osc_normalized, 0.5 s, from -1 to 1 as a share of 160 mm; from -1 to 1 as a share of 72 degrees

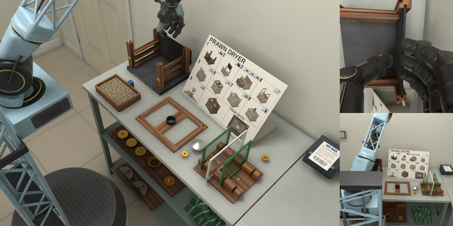R 761 -4 216, 13 26 -96, 99 -7 11, 13, tips 0 -19 176, 30 16 178, 0 17 178, -30 17 178. Camera -138 -921 1066, 47 48 -74, 71 -71 0

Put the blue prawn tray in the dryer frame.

[-0.017, 0.000, 0.008, 0.000, 0.000, 0.000, 0.83, 0.000, -0.008, -0.001, 0.000, 0.008, -0.001, 0.000, 0.000, 0.000, 0.000, 0.006, -0.002]
